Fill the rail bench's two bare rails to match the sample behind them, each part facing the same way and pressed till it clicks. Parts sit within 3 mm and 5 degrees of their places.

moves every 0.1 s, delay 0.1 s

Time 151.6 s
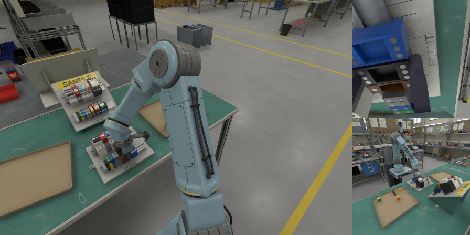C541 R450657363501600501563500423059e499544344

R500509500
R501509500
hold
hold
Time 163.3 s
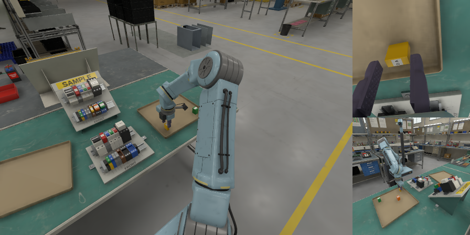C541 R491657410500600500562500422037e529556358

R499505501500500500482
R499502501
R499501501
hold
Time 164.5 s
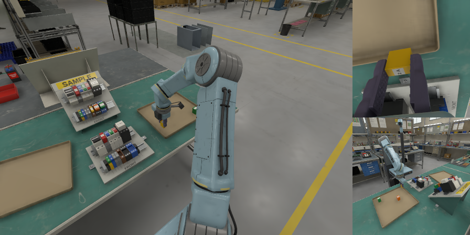C541 R484650404500600500562500422027e526550354

R466487466500499499500e484486485
R465488465
R466489465
R466491465
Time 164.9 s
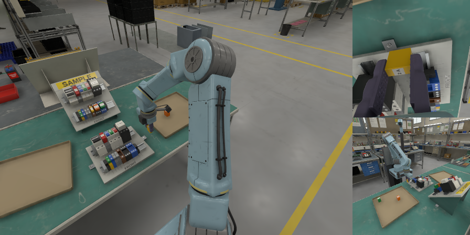C541 R470644389501600501563500422027e518543347

R466492465
R465494464
R467496465
R470500469
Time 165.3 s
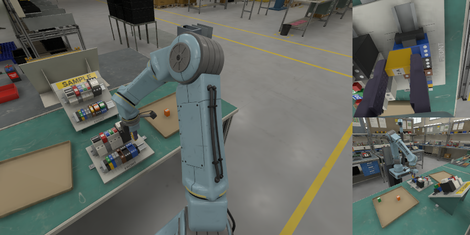C541 R455640374501600501563500422027e509539341

R475504474
R483510483
R489514490
R495513495
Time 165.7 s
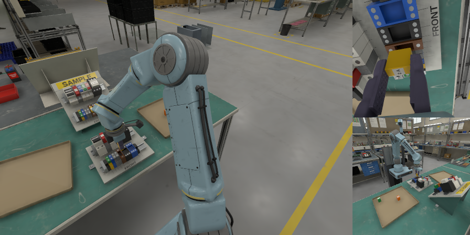C541 R444642363501600501563500422027e501539339

R499510498
R500506500
hold
hold
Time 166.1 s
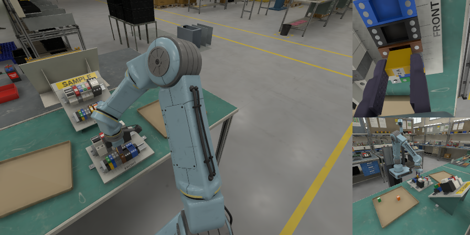C541 R443647362501600500563500422027e499541341

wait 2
R500501500
R500503500
R500505500
R500506500501499500500
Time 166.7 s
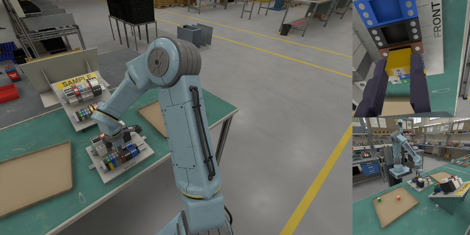C541 R442647362501600500563500422027e498541341

R500508500
R500511500
R501512500
R501512500
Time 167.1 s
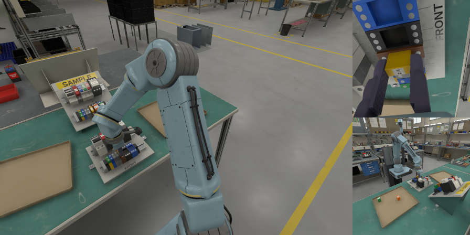C541 R442650362500600502564501423027e497542342

hold
hold
R500504500
R501502500499500499510
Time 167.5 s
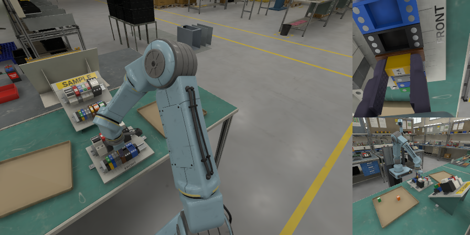C541 R442651362500600502564501423027e496542342

R501501500
hold
hold
hold
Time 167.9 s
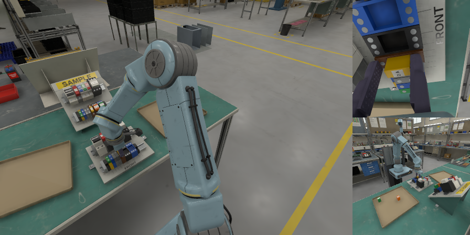C541 R443651362501600501564500423037e497543342

R500500499
R501499498
R501493498
R502486500
R505480507e514493496
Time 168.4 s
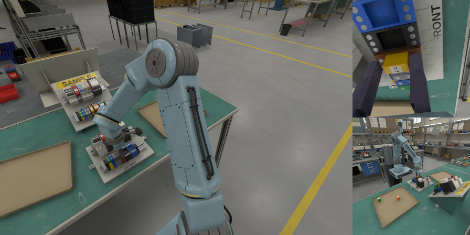C541 R443649361501600501564500423037e497542342

R509478516
R517483529
R523489538
R526495544
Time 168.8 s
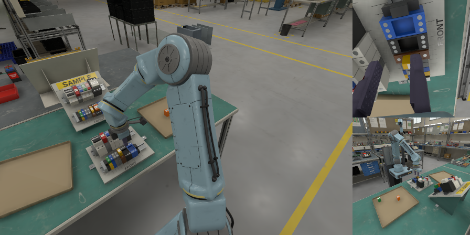C541 R449641371501600501564500423037e504540341

R528498546
R528500547
R527502546
R527503546
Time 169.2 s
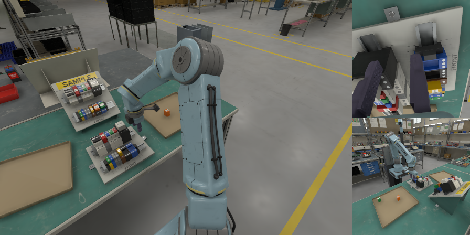C541 R461640390501600501564500423037e512543346

R528503545500500500500
R529503546
R528503545500499500500
R527504546e514524521
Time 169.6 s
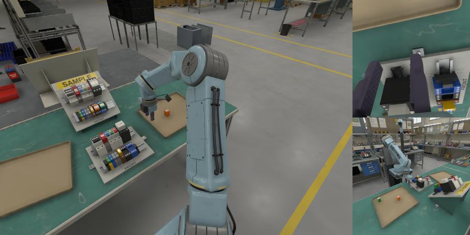C541 R473642410501600500564500423037e518550354

R527505545
R527507545
R526509543
R521514535
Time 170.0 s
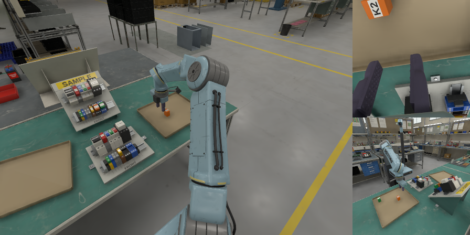C541 R485644430501600500564500423037e523561363

R515517525
R508516514500500500500
R502513505
R500507501
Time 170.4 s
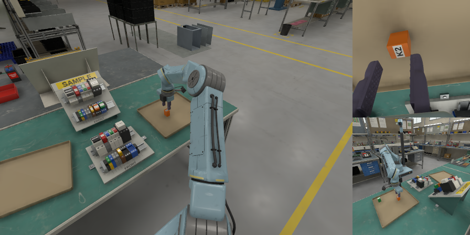C541 R491650439500600500564499423037e523571370

hold
R500500499
hold
R500501500
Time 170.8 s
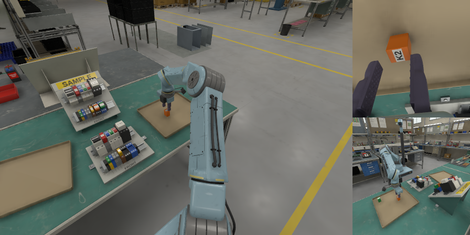C541 R491652439501600500564500423037e523572371

R500505500500501500500
R499511499500502500500
R499516499
R500517500500501500500
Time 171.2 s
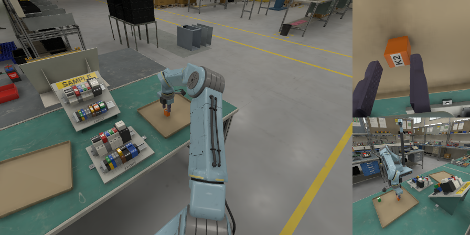C541 R490655439501600500563500422037e523572371

R500513500
R499506500500500500482
R499502501
hold
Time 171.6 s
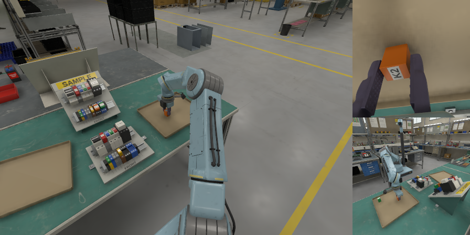C541 R490659439501600500563500422029e523575372

R499501501
hold
hold
R500501500500500500490
R500500500
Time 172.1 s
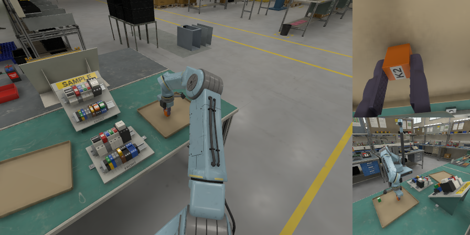C541 R490659439501600500563500422027e523575373

R500495500
R499487498
R494479490
R488477479
